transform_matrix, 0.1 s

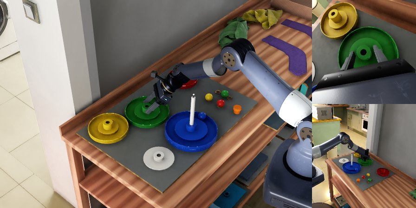R 755 -113 49, 55 38 -74, 57 -82 1, 57. Base. Camera 63 1135 1280, 35 -67 -65, -89 -46 0
matrix: 0.606 0.573 0.552 0.755 0.429 -0.820 0.380 -0.113 0.670 0.007 -0.743 0.049; gripper: 0.057
base: 0.000 0.000 0.000

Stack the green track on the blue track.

matrix: 0.607 0.573 0.551 0.755 0.429 -0.820 0.379 -0.113 0.669 0.007 -0.743 0.043
